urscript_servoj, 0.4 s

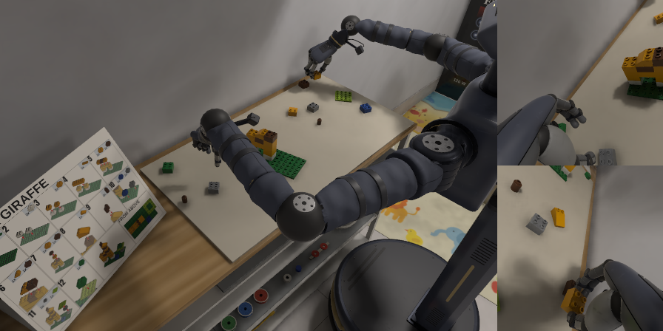R joints 75 38 -70 61 97 -60 -61, 698 -237 67, 25 -9 -96, 32 95 0, 26, tips 15 26 124, 23 66 126, 6 66 125, -10 41 58, -21 40 53. L joints 86 74 -82 89 96 -58 -12, 570 419 132, 0 0 -100, -91 42 0, 44, tips 15 -17 124, 24 -76 125, 7 -76 125, -10 -40 66, -21 -39 59. Torso joints 569. Camera -72 937 889, 50 -51 -70, -71 -70 0
servoj([1.3100, 0.6685, -1.2255, 1.0728, 1.6966, -1.0517, -1.0699]) # right
rq_move(187) # right
set_thumb([0.015, 0.026, 0.124]) # right
set_index([0.023, 0.066, 0.126]) # right
set_middle([0.006, 0.066, 0.125]) # right
set_ring([-0.010, 0.041, 0.058]) # right
set_little([-0.021, 0.040, 0.053]) # right
servoj([1.5077, 1.2987, -1.4386, 1.5589, 1.6818, -1.0101, -0.2126]) # left
rq_move(137) # left
set_thumb([0.015, -0.017, 0.124]) # left
set_index([0.024, -0.076, 0.125]) # left
set_middle([0.007, -0.076, 0.125]) # left
set_ring([-0.010, -0.040, 0.066]) # left
set_little([-0.021, -0.039, 0.059]) # left
set_torso([0.569])

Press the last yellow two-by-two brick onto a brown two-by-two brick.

servoj([1.3705, 0.5921, -1.2656, 1.3107, 1.6321, -1.0740, -0.8523]) # right
rq_move(225) # right
set_thumb([0.017, 0.054, 0.115]) # right
set_index([0.022, 0.052, 0.121]) # right
set_middle([0.005, 0.053, 0.120]) # right
set_ring([-0.011, 0.042, 0.057]) # right
set_little([-0.021, 0.041, 0.051]) # right
servoj([1.5087, 1.2991, -1.4381, 1.5589, 1.6820, -1.0115, -0.2128]) # left
set_torso([0.568])
